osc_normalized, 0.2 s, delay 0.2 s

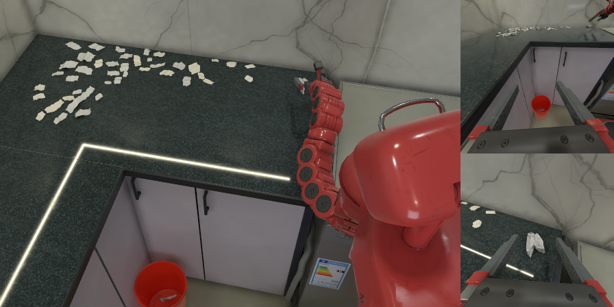R 270 -850 928, 24 -83 -50, -96 -29 1, 80. L 671 89 904, 19 -91 -37, -97 -22 4, 80. Camera 304 393 2036, 12 -61 -79, -98 -20 0

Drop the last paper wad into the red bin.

[0.011, -0.024, -0.067, 0.002, 0.004, 0.011, -1.00, 0.000, 0.001, 0.000, 0.000, 0.000, 0.000, -1.00]
